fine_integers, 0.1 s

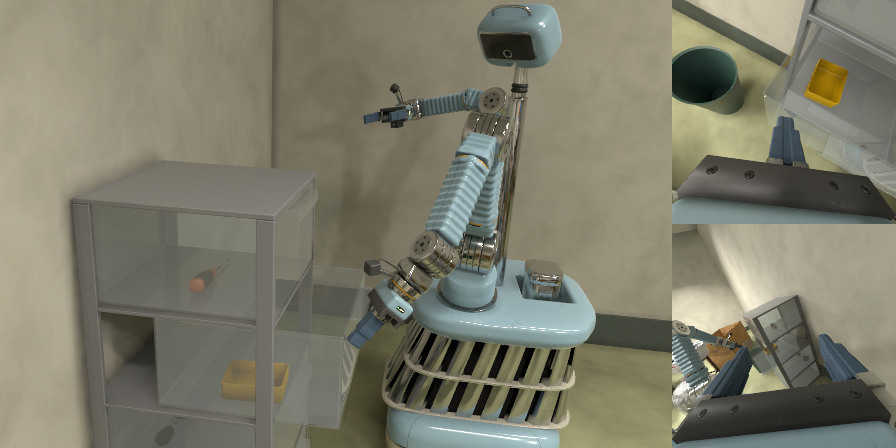R 364 -308 944, 50 86 -7, 84 -50 -19, 94. L 303 638 625, 60 21 -77, 34 -94 0, 0. Camera 198 1678 1175, 14 -95 -29, -99 -16 4
36415,-30791,94438,-16866,-7725,-14109,9400,30286,63787,62515,-28099,-4896,-10119,0

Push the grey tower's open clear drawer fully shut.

36424,-30786,94431,-16858,-7727,-14113,9400,35388,63789,62565,-27828,-4726,-10764,0
